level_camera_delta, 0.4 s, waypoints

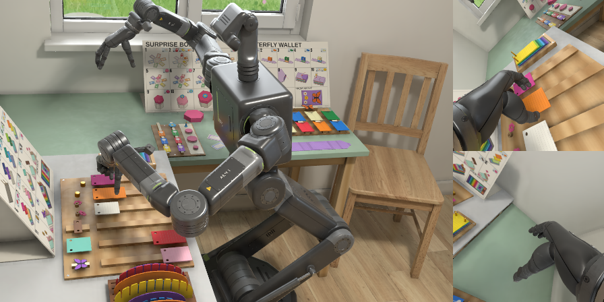R -309 806 1929, 0 100 0, -94 0 -33, 96, tips 15 -12 123, 21 106 124, 4 106 125, -13 107 122, -28 104 102. L -239 1012 1494, -1 100 1, 25 2 -97, 62, tips 15 -9 125, 24 -85 125, 6 -86 125, -10 -40 66, -21 -39 60. Base. Camera 1060, 5 50 86, 99 -10 0

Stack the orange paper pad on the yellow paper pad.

L501530499500499500501t500500500i500500500m500501500r500500500l500501499 B500500500
